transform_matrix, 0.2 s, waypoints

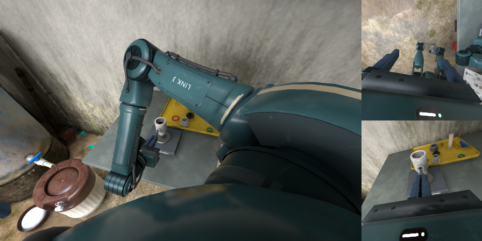R 392 -210 896, 47 -81 -35, -86 -50 0, 4. L 313 163 1096, 0 0 -100, 0 -100 0, 110. Base. Head -45 46. Camera 86 -57 1339, 49 -49 -72, -71 -71 0
right matrix: 0.180 -0.863 0.472 0.392 -0.301 -0.505 -0.809 -0.210 0.937 0.004 -0.350 0.896; gripper: 0.004
left matrix: 1.000 0.001 0.000 0.313 0.001 -1.000 -0.002 0.163 0.000 0.002 -1.000 1.096; gripper: 0.110
base: 0.000 0.000 0.000
head: -0.784 0.804

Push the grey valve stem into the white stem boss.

right matrix: 0.181 -0.863 0.472 0.397 -0.301 -0.505 -0.809 -0.218 0.936 0.004 -0.351 0.896; gripper: 0.000
